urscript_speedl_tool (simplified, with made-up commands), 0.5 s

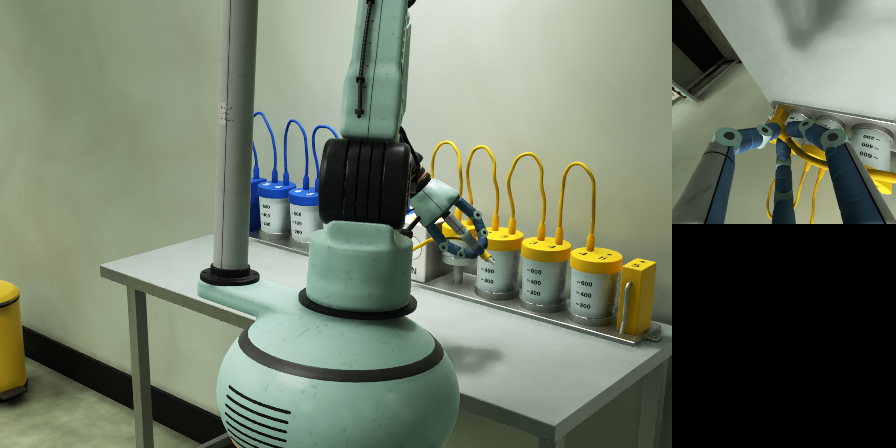R 256 495 1619, 70 71 -11, -1 16 99, 8, tips 0 -13 144, 11 5 146, -10 5 145. Base. Camera 676, 0 27 96, 100 0 0

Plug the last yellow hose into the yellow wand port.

speedl(in_tool([-0.188, -0.064, 0.114, -0.28, 0.18, 0.25]), a=5)
rq_move(224)
set_thumb([0.000, 0.000, 0.000])
set_index([0.000, 0.000, 0.000])
set_middle([0.000, 0.000, 0.000])
set_base([0.000, 0.000, 0.000])
